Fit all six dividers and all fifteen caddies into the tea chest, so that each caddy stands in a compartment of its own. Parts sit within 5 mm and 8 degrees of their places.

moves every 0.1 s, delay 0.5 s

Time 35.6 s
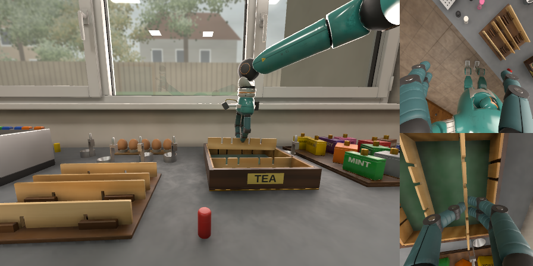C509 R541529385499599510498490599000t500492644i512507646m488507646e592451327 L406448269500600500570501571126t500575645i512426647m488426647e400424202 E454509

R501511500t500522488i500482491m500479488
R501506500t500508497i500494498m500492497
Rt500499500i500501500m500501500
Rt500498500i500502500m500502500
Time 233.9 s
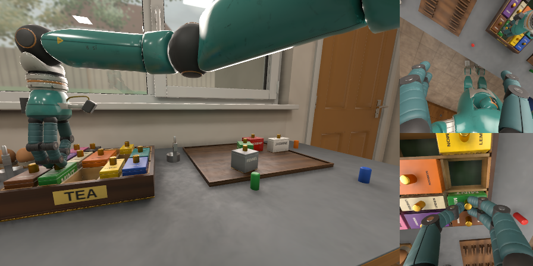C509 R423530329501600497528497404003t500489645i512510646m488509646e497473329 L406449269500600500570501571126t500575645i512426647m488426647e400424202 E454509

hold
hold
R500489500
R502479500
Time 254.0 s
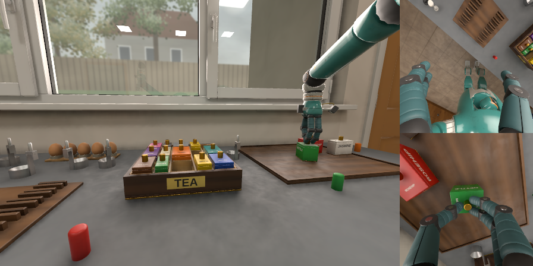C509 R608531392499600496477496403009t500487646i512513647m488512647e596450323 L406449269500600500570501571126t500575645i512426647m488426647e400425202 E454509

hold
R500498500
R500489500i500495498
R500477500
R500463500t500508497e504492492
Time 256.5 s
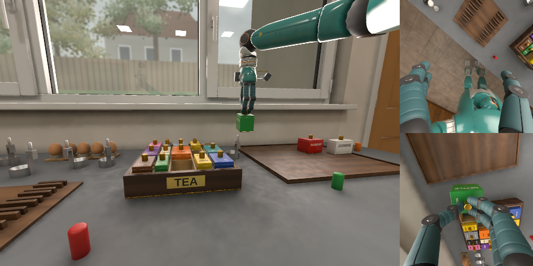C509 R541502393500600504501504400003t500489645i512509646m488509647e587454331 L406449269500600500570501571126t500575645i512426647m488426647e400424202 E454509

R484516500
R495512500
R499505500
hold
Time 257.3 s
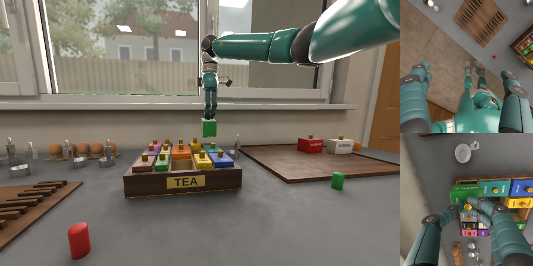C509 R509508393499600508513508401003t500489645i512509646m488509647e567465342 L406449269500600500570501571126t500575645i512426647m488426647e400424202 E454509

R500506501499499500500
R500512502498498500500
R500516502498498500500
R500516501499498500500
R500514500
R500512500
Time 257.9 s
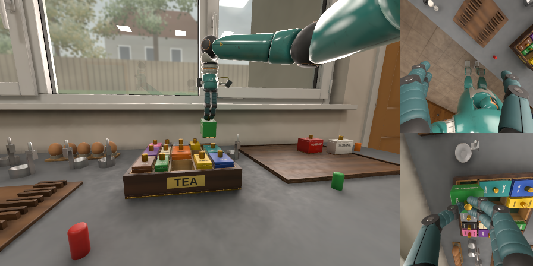C509 R509508393498600508513508401003t500489645i512509646m488509647e567465342 L406449269500600500570501571126t500575645i512426647m488426647e400424202 E454509

R500512500
R500511500
R501507499499500500500
R500504499497500500500
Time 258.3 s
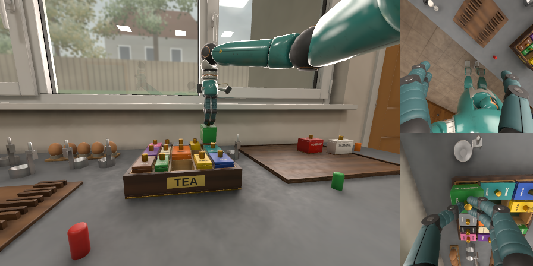C509 R509514393498600506515506401003t500489645i512509646m488509647e567467342 L406449269500600500570501571126t500575645i512426647m488426647e400424202 E454509

R500505502495500500500
R499509505493500499500
R499514505494500499500
R499518505496500499500
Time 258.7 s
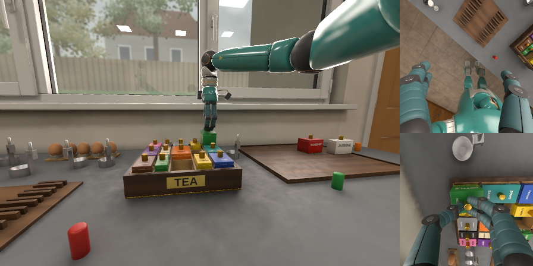C509 R509519393498600505516506401003t500489645i512509646m488509647e567469342 L406449269500600500570501571126t500575645i512426647m488426647e400424202 E454509

R500518503498500499500
R500516501499500500500
R500509500t500506497i500497498m500496498
Rt500498499i500503499m500503499
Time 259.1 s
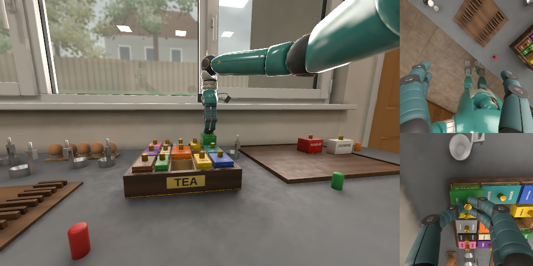C509 R509522394499600498516499401003t500489645i512509646m488509647e564471343 L406449269500600500570501571126t500575645i512426647m488426647e400424202 E454509

Rt500493500i500507500m500507500
Rt500493501i500507501m500508500
R500500500t500494501i500506501m500507500
Rt500498501i500503501m500503501
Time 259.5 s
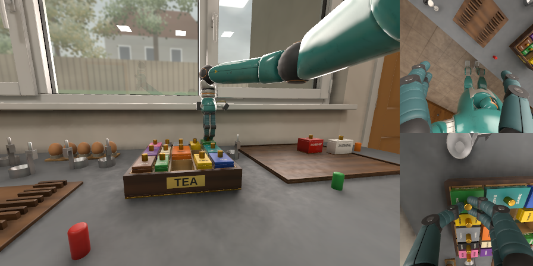C509 R509530395500600494516494401003t500489645i512509646m488509647e561474344 L406449269500600500570501571126t500575645i512426647m488426647e400424202 E454509

Ri500501500
R500500500m500499500
Ri500499500
hold
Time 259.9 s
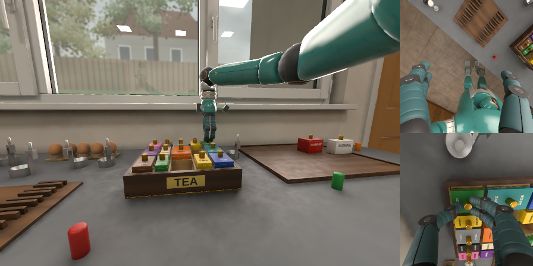C509 R509530395499600494516494401014t500484645i512515646m488515646e561475344 L406449269500600500570501571126t500575645i512426647m488426647e400424202 E454509

R500498500
R500489500
R502479500
R513474501
R525475501500498500500
R533483502500492500500
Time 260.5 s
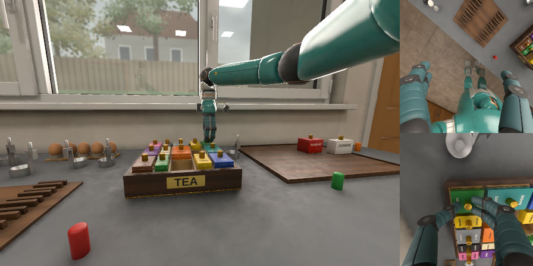C509 R509530395499600494516494401018t500482646i512517647m488517647e561475344 L406449269500600500570501571126t500575645i512426647m488426647e400424202 E454509

R536493502500486500500
R534498502500482500500
R531499502500481500500
R530500502501481500500
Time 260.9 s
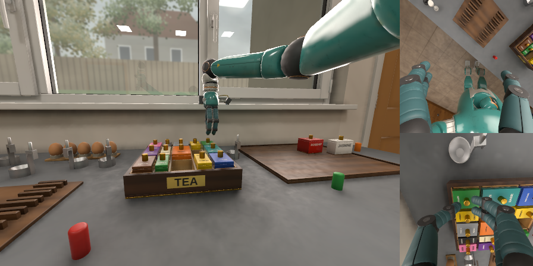C509 R513522395499600494516495401018t500482646i512517647m488517646e562472344 L406449269500600500570500571126t500575645i512426647m488426647e400424202 E454509

R530501502501481500500
R530501502500481499500
R529500502500481500500
R530500502501481500500
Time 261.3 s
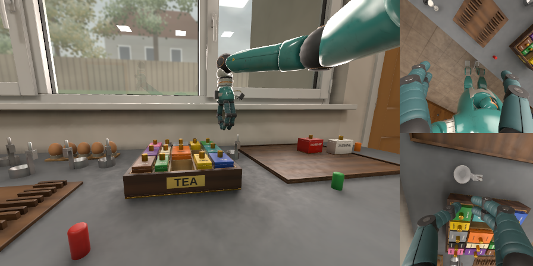C509 R527518396500600494537495407018t500482646i512517647m488517646e572467341 L406449269500600500570500571126t500575645i512426647m488426647e400424202 E454509

R530500501501481500500
R529500502500481500500
R529500502500481500500
R530500502500481500500
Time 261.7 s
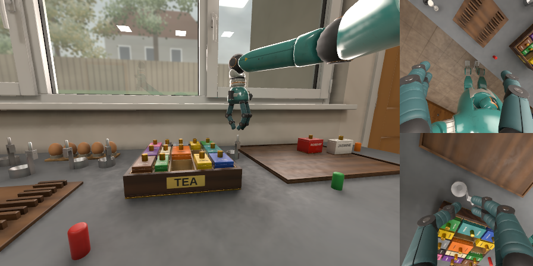C509 R540518397502600495561495421018t500482646i512517647m488517646e579464337 L406449269500600500570500571126t500575645i512426647m488426647e400424202 E454509

R531500502501481500500
R530500502501481500500
R529500502501482500500
R529500502500482500500
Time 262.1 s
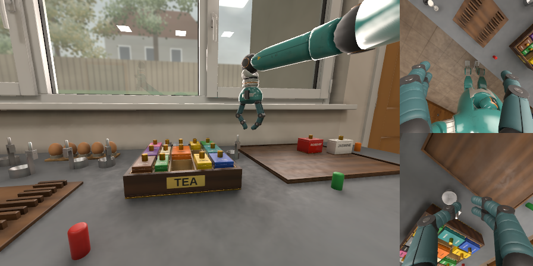C509 R553518398503600497581496441018t500482646i512517647m488517646e585460334 L406449269500600500570500571126t500575645i512426647m488426647e400424202 E454509

R530500502500481500500
R530500502500480500500
R530500502501481500500
R531500502501481500500
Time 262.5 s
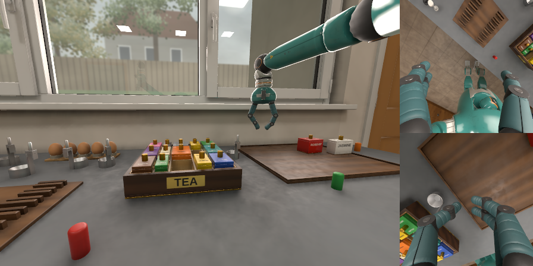C509 R566518398504600498594496466018t500482646i512517647m488517646e590455330 L406449269500600500570500571126t500575645i512426647m488426647e400424202 E454509

R532500502500482500500
R533500502500485500500
R531500502500490500500
R520500501500495500500
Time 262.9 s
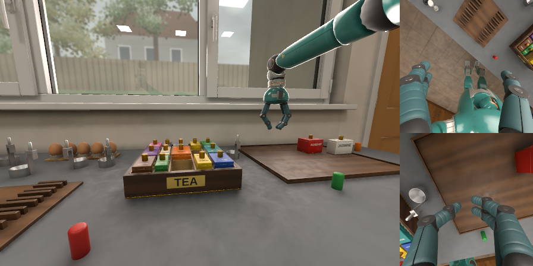C509 R579518399504600499600496493018t500482646i512517647m488517646e592451327 L406449269500600500570500571126t500575645i512426647m488426647e400424202 E454509

hold
hold
hold
R500500500
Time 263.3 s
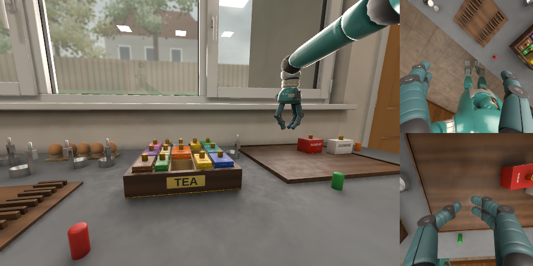C509 R593518400504600501599496517018t500482646i512517647m488517646e593449325 L406449269500600500570500571126t500575645i512426647m488426647e400424202 E454509

hold
B498497500
B494492500
B489486500
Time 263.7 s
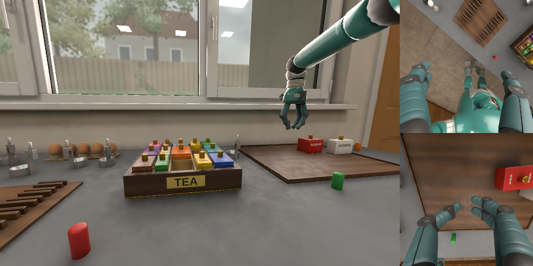C509 R596518400503600500598497519018t500482646i512517647m488517646e594450325 L406449269500600500570500571126t500575645i512426647m488426647e400424202 E454509

B484480500
B481475500
B478471500
B476468500
B474466500
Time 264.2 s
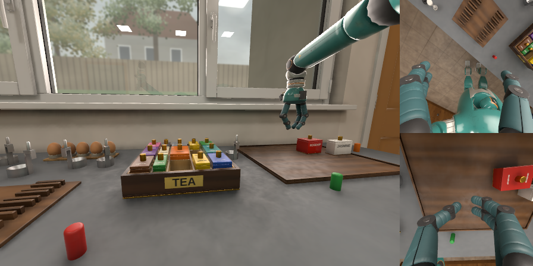C509 R596518400504600500598496519018t500482646i512517647m488517646e593450325 L406449269500600500570500571126t500575645i512426647m488426647e400424202 E454509

B473464500
B472463500
B472464500
B474466500
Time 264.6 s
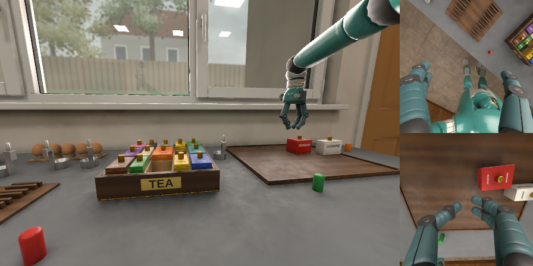C509 R596518400504600500598496519018t500482646i512517647m488517646e592450325 L406449269500600500570500571126t500575645i512426647m488426647e398424202 E454509

B476469500
B479473500
B482476500
B486481500
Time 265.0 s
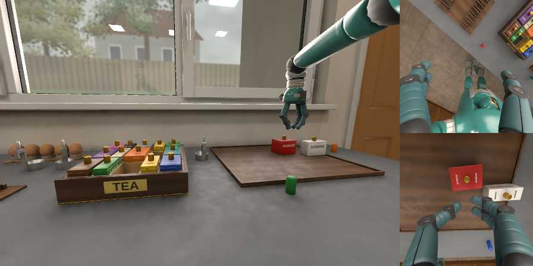C509 R596518400503600500598497519018t500482646i512517647m488517646e591450325 L406449269500600500570501571126t500575645i512426647m488426647e398424202 E454509

B490486500
B494492500
hold
hold
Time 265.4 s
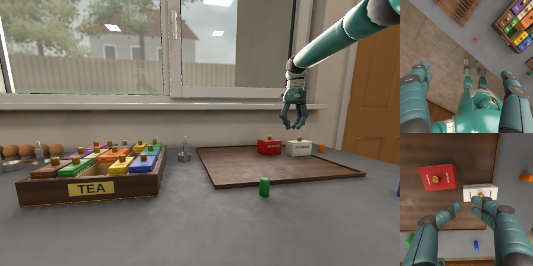C509 R596518400503600500598497519018t500482646i512517647m488517646e592450325 L406449269500600500570501571126t500575645i512426647m488426647e398424202 E454509

hold
hold
hold
hold
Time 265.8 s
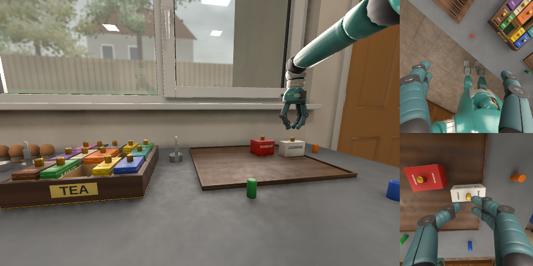C509 R596519400503600500598497519018t500482646i512517647m488517646e593450325 L406448269499600500570501571126t500575645i512426647m488426647e400424202 E454509

hold
R504500499
R507500499
R506500499
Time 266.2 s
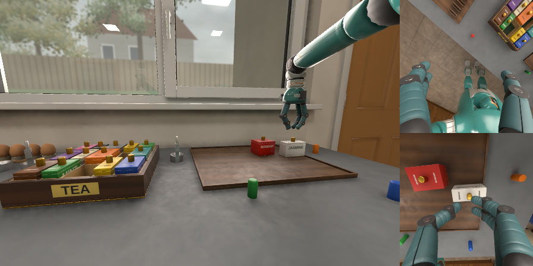C509 R596518400503600500598497519018t500482646i512517647m488517646e593450325 L406449269500600500570501571126t500575645i512426647m488426647e400424202 E454509

hold
hold
R500501500
hold
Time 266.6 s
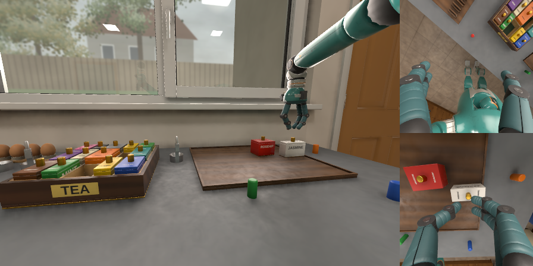C509 R597518400504600500598496519018t500482646i512517647m488517646e594450325 L406449269500600500570501571126t500575645i512426647m488426647e400424202 E454509

hold
hold
hold
hold
hold
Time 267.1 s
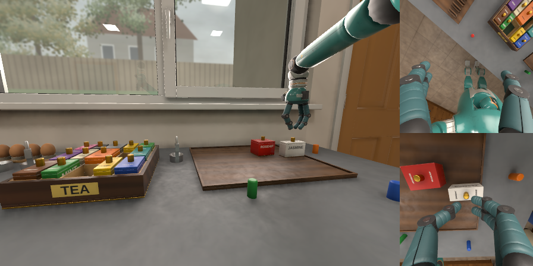C509 R598519399503600500598497519018t500482646i512517647m488517646e594449325 L406449269500600500570501571126t500575645i512426647m488426647e400424202 E454509

hold
R499509501
R498518501
R498522501500501500500
R499520501t500505500i500496500m500496500
R500517501t500506500i500495500m500495500
R500513500t500506500i500495500
R500507500t500506500i500495500m500495500
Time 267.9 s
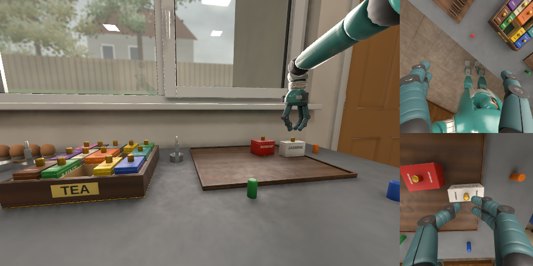C509 R598521400503600500598496519018t500482646i512517647m488517646e594450325 L406449269500600500570500571126t500575645i512426647m488426647e400424202 E454509

R500502500t500506500i500495500m500495500
Rt500503499i500498500m500499500
Rt500506497i500496498m500496498
Rt500510494i500493496m500493496
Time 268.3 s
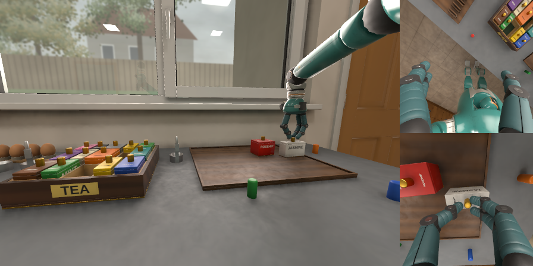C509 R598529400503600500598497518010t500486646i512513647m488514647e593453327 L406449269500600500570501571126t500575645i512426647m488426647e400424202 E454509

Rt500511494i500492496m500492496
Rt500511495i500492497m500491497
Rm500492497
R500498500
R500488500
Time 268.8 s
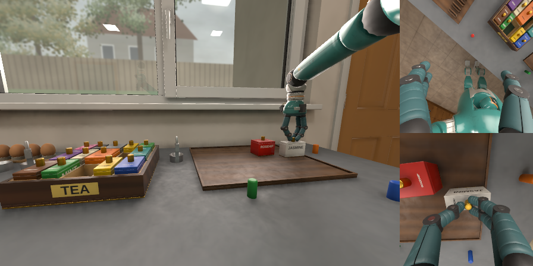C509 R598530400503600500598496518005t500489646i512511647m488512647e593454327 L406449269500600500570501571126t500575645i512426647m488426647e400424202 E454509

R500476500
R500463500
R498453499
R491451497
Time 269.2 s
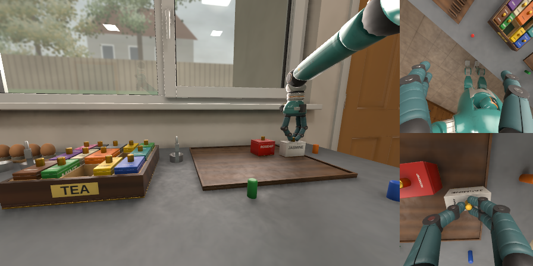C509 R598530400504600500598496518003t500490645i512510646m488511646e593454327 L406449269500600500570501571126t500575645i512426647m488426647e400424202 E454509

R480457494500499500500
R465472491500497500500
R453486488500494500500
R447495486499490499500
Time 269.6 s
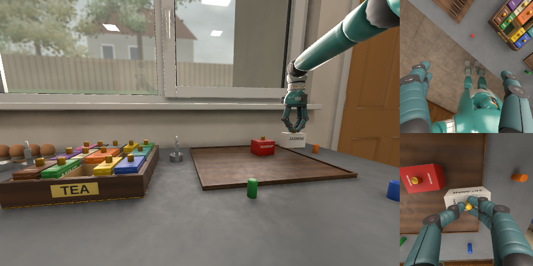C509 R598519400504600501598496518003t500490645i512510646m488511646e593451325 L406449269500600500570501571126t500575645i512426647m488426647e400424202 E454509

R446498486500486499500
R446500486500484500500
R446500486500483500500
R446500486500482499500
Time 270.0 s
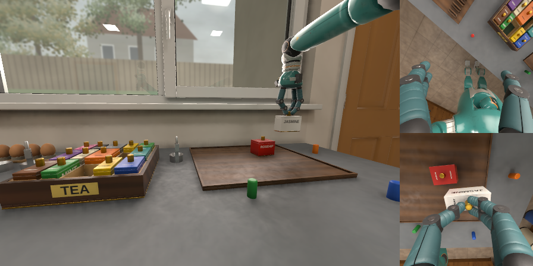C509 R586503397504600501598496521003t500490645i512510646m488511646e594444322 L406449269500600500570501571126t500575645i512426647m488426647e400424202 E454509

R447500487500482499500
R446500487500482500500
R446500487501483500500e481526521
R446500486501483500500e476525521
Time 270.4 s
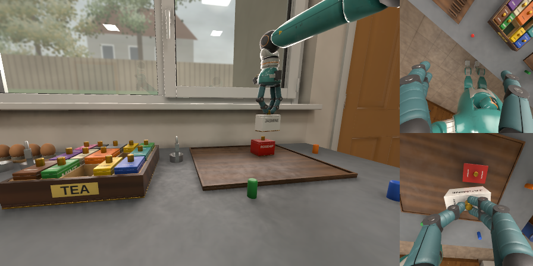C509 R560503391505600502590495544003t500490645i512510646m488511646e593445323 L406449269500600500570501571126t500575645i512426647m488426647e400424202 E454509

R447499486501483500500
R447500486500482500500
R446500486500482499500e464516517
R446501487501483499500e462507514
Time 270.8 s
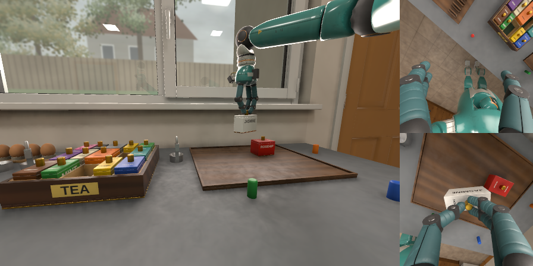C509 R540503386505600504577494564003t500490645i512510646m488511646e589453329 L406449269500600500570501571126t500575645i512426647m488426647e400424202 E454509

R446500487501483500500e461497511
R447499486501482500500e462494508
R447500486501482500500e461494506
R447501487500483500500e457500505
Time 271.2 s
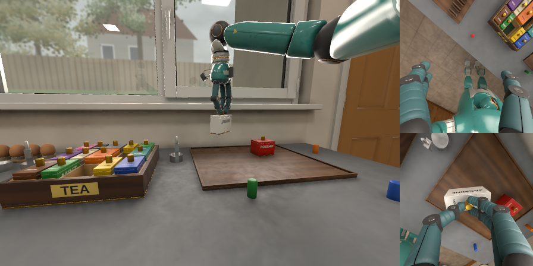C509 R517502380504600506558493581003t500490645i512510646m488511646e578464338 L406448269500600500570501571126t500575645i512426647m488426647e400424202 E454509

R446498487501483501500e455501503
R447500486501483500500e455497500
R447499486501483500500e456494496
R447499487501483501500
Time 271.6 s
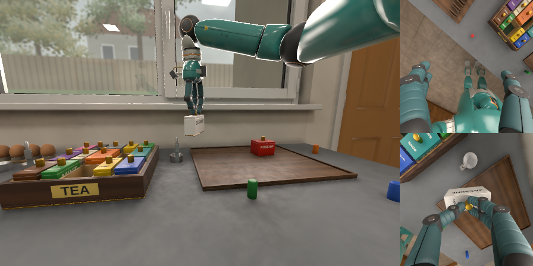C509 R493503374503600509535491593003t500490645i512510646m488511646e561464343 L406449269500600500570501571126t500575645i512426647m488426647e400424202 E454509

R447499487501484501500
R450504487501488500500
R453504488501492501500
R468511492
